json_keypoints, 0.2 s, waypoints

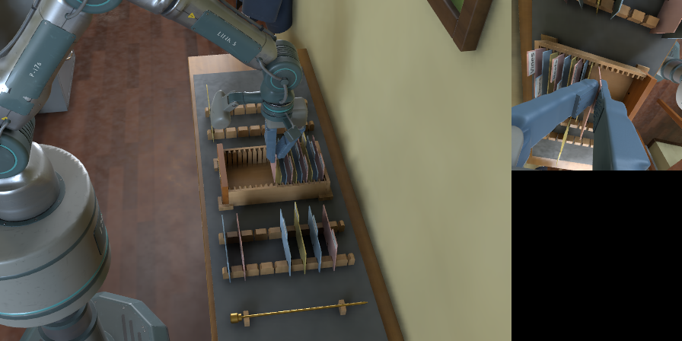R 580 -49 147, -1 5 -100, -99 13 1, 1. Base. Camera 305 -898 1041, 18 66 -73, 97 -26 1
{"arm": {"points": [581.4, -54.7, 266.7, 590.7, -50.6, 146.7, 570.2, -47.9, 147.0]}, "base": [0.0, 0.0, 0.000]}

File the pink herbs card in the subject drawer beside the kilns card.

{"arm": {"points": [582.1, -57.6, 258.3, 591.1, -52.9, 138.3, 571.2, -50.3, 138.6]}}
